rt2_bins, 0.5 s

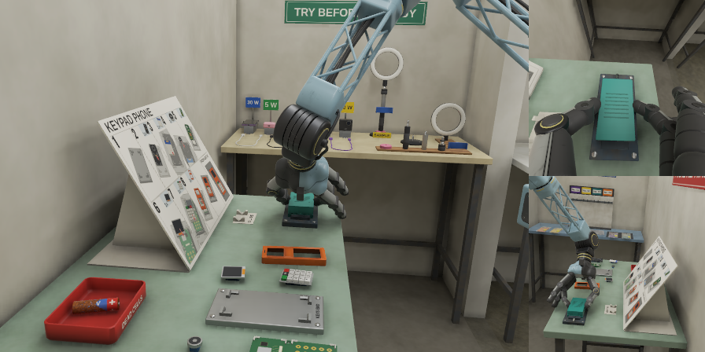R 513 -407 43, -24 -67 -71, -94 34 0, 51, tips 0 -39 175, 30 99 175, 0 35 178, -30 95 177. Camera 834 568 387, -22 -94 -27, -97 22 2

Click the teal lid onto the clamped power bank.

0 128 127 124 127 128 128 195 128 128 128 128 128 128 128 128 128 128 128 128
